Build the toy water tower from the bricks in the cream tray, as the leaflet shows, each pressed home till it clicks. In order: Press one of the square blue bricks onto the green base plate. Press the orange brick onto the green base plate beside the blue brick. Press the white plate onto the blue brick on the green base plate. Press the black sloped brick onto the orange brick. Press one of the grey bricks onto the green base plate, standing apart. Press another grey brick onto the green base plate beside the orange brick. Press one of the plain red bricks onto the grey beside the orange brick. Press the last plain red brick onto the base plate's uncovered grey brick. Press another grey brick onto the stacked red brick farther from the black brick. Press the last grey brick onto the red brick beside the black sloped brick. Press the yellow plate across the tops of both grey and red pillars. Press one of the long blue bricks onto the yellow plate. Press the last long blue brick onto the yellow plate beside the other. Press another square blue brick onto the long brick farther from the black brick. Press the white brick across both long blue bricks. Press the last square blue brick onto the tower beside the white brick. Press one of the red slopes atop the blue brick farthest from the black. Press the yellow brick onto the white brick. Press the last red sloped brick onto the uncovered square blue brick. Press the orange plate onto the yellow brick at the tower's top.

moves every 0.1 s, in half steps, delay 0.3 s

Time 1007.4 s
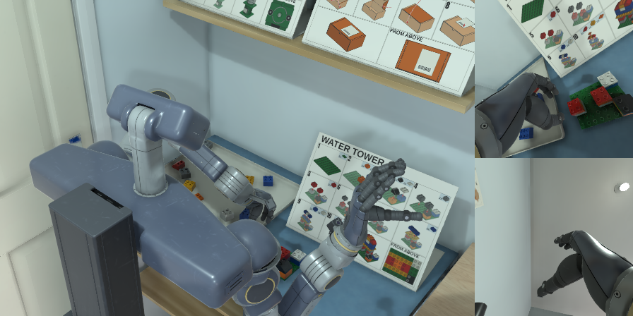C535 R581672476591458493460410516096t515488623i521606624m504606625r487607622l472604602e525790479 L517781579500600500445500417040t515481624i524426625m506425625r490459566l479460559e446707607

L453494563500448500500e472500504
L452496565502448500500e472502504
L452496565502446502500e474504504
L453498563500446502500e477502503
L450498565500448500500
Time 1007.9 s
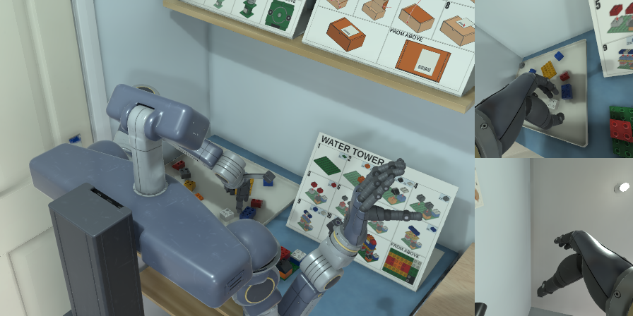C535 R581672476591459493460410516096t515488623i521606624m504606625r487607622l472604602e525790479 L504778597500600500490500401040t515481624i524426625m506425625r490459566l479460559e436705609

L450500565502448500500
L453502563500448500500
L452502565500446500500e481508502
L450504565502446500500e485504501
L451506563502448502500e492502500
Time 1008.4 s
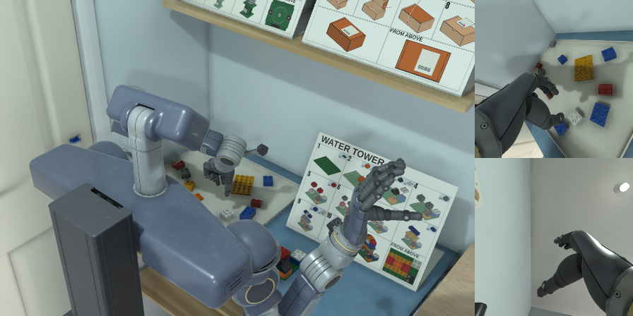C535 R581672476591459493460410516096t515488623i521606624m504606625r487607622l472604602e525790479 L491778615500600500540500408040t515481624i524426625m506425625r490459566l479460559e429707609

L453506563500448502500e502490498
L452506565500446500500e504494499
Re498500500 L453508563502448500500
L453514563500448500500
L453514563500446500500
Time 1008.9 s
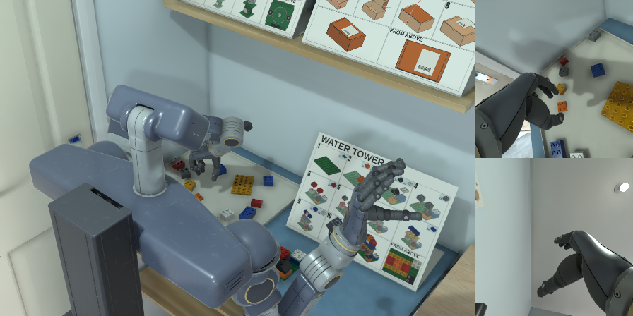C535 R581672476591458493460410516096t515488623i521606624m504606625r487607622l472604602e525790479 L477779634500600499580500440040t515481624i524426625m506425625r490459566l479460559e425707609

L456518560502448500500
L459520554502448500500
L467522544502450500500
L474522531502452500500
L483520519502460500500
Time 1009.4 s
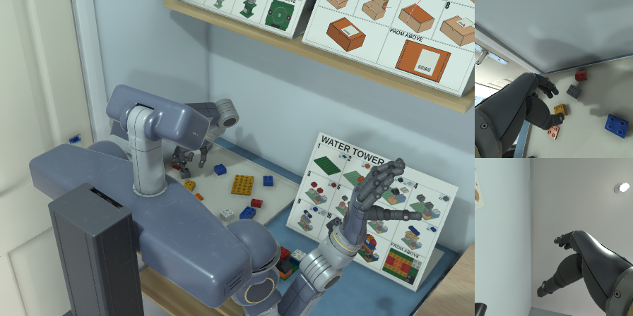C535 R581672476591458493460410516096t515488623i521606624m504606625r487607622l472604602e525790479 L465783652500600499599500488040t515481624i524426625m506425625r490459566l479460559e427714610

L490518510502470500500
L495512503500480500500
L498506500500488500500
hold
hold
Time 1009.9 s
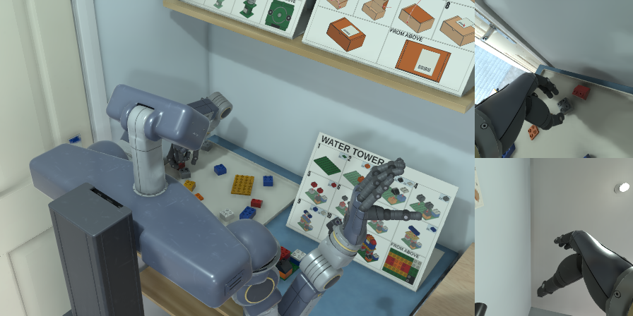C535 R581672476591459493460410516096t515488623i521606624m504606625r487607622l472604602e525790479 L458789660500600500596500528040t515481624i524426625m506425625r490459566l479460559e437722609

hold
L496504499
L496512499
L498520498502502500500
L501522496
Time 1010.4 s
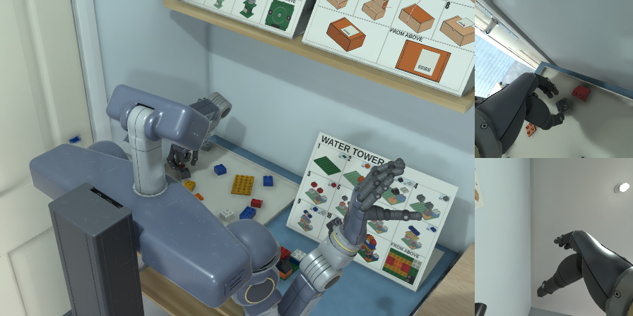C535 R581672476591458493460410516096t515488623i521606624m504606625r487607622l472604602e525790479 L458791660500600500594500534040t515481624i524426625m506425625r490459566l479460559e439724609

L498522498
L498520498t500496500i500505500m500504500
L498512498t500495500m500505500
L500506498t500495500i500505500m500505500
Lt500496500i500506500m500505500
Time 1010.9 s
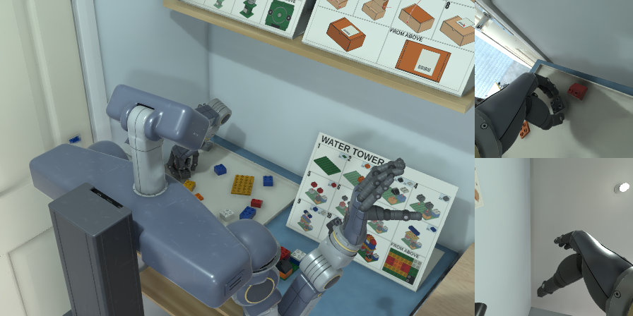C535 R581672476591458493460410516096t515488623i521606624m504606625r487607622l472604602e525790479 L458797661500600500594500533040t515481624i524426625m506425625r490459566l479460559e440727609

Lt500496500m500505500
Lt500501500i499500500m500505500
Lt501492499i499504499m500503499r500500499
Lt502477494i498511497m500509496r500500497l500500498
Lt504464486i498518494m500514493
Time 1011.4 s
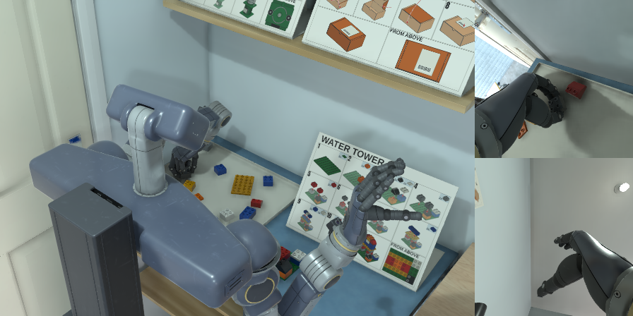C535 R581672476591458493460410516096t515488623i521606624m504606625r487607622l472604602e525790479 L458798661500600500594500533029t515476625i524433626m506432626r490459566l479460559e441728608

Lt504463484i498519493m499517492r500500497l501500497
Lt504463484i497521493m499518492r500500497
Lt504464485r500500497l501499498
Lr500500497l500500498
L499498496r500500497l500500498
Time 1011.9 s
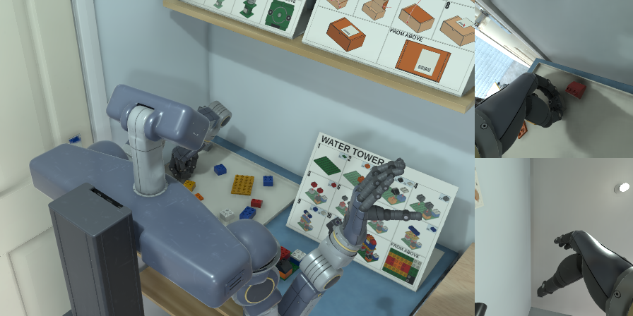C535 R581672476591458493460410516096t515488623i521606624m504606625r487607622l472604602e525790479 L458798661500600500594500533025t515474624i524433625m506433625r490460563l479460556e441728608

L499498494
Lr500499497l500499498e504494501
hold
hold
Lr500499499l500499499
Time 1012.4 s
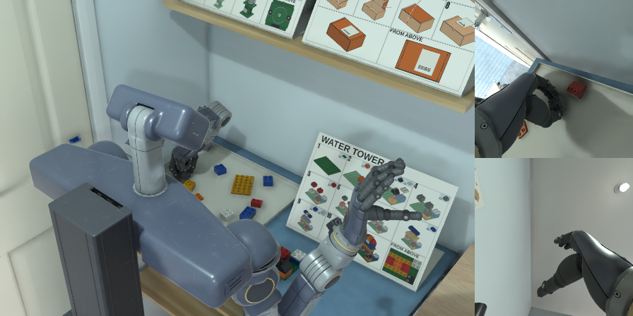C535 R581672476591458493460410516096t515488623i521606624m504606625r487607622l472604602e525790479 L458798660500600500594500533025t515474624i523434626m507433625r490460559l479460553e441728608

L501492496
L501478494500504500500
L508462483500510500500r499499499l500500499
L520450468500516498500
L534446448500520498500
L544450432500522500500e483460502
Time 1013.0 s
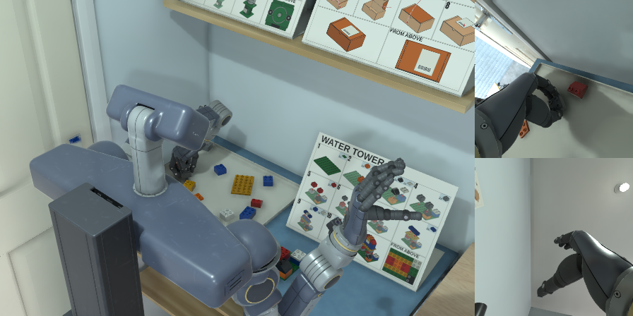C535 R581672476591458493460410516096t515488623i521606624m504606625r487607622l472604602e525790479 L459796660500600500595500532025t515474624i523433626m507433625r490458557l478458551e440726609

L552458424500524500500e502450500
L556466418498524500500e518434494
L558474417498526502500e535434490
L560478415498526502500e545438484
L560480415498524500500e550444481
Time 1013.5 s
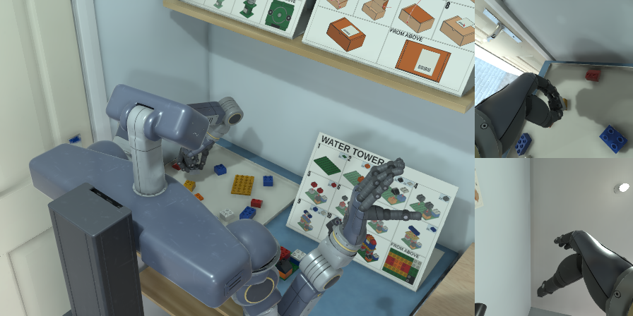C535 R581671476591458493460410516096t515488623i521606624m504606625r487607622l472604602e525790479 L469783646500600501599499512025t515474624i523434626m507433625r489457556l478458551e432714610

L558484415498524500500e550456479
L558488415498524500500e550474481
L558492415500524500500e549490482
L558494417500526500500e551498483
L558496417498526500500e556502480
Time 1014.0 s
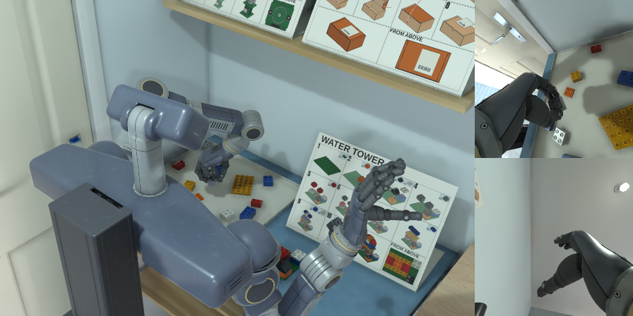C535 R581672476591459493460410516096t515488623i521606624m504606625r487607622l472604602e525790479 L485777622500600500599500488025t515474624i523434626m507433625r489457556l478458551e444698605

L558498415498524500500e562494469
L558500415500524500500e569488460
L558504415500526500500e567498460
L558510417498526498500e564512461
L552514424498524498500e558516462
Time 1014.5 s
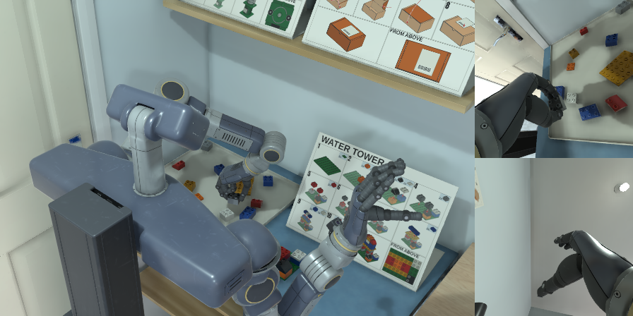C535 R581672476591459493460410516096t515488623i521606624m504606625r487607622l472604602e525790479 L502776599500600500594500465025t515474624i523434626m507433625r489457556l478458551e459695599

L544514434500524500500
L535518446500522500500
L526522459500518498500
L516520473500512498500
L507520487500508500500
